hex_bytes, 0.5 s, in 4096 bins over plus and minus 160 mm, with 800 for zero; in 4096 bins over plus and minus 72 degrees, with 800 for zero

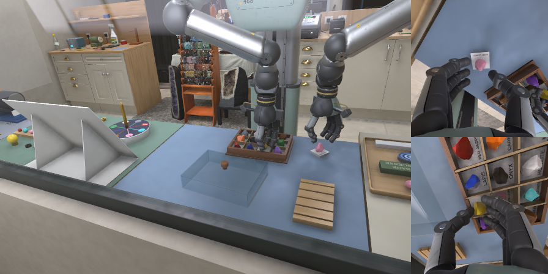R 163 460 817, -3 100 -1, 57 3 82, 20, tips 0 -19 146, 23 12 145, 0 20 147, -23 11 145. L 353 446 809, -1 100 1, -96 -1 -29, 34, tips 0 26 145, 23 -25 146, 0 -26 147, -23 -25 146. Base. Camera 1310, -4 45 89, 100 9 0

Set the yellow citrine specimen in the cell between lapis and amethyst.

7F8802815800800800F4F8007EA80480080080080081780F8008008007FF805823800800800B98800800800800800800800800800800800800800800800
